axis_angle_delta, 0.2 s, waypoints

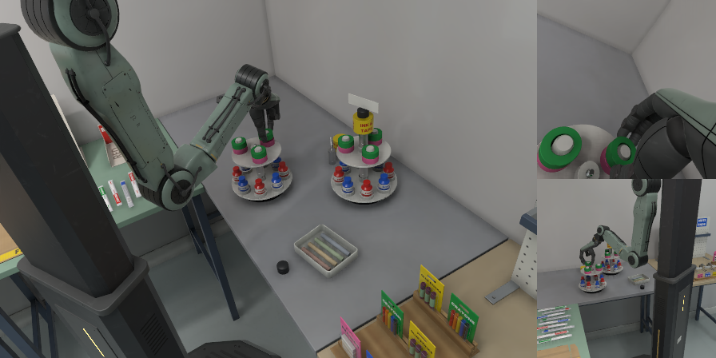R 558 6 191, -1 0 -100, 93 36 0, 37, tips 18 26 148, 31 82 150, 8 82 150, -14 51 67. Base. Camera -360 -655 893, 63 47 -62, 50 -86 -14

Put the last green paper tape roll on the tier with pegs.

position: 0.0 0.0 -0.4; rotation: -0.36 -0.23 -0.90 0.5; gripper: 2.2; thumb: 0.3 1.9 -0.4; index: -0.2 -1.0 -0.2; middle: -0.1 -0.9 -0.3; ring: 0.0 0.0 0.0
base: 0.0 0.0 0.0
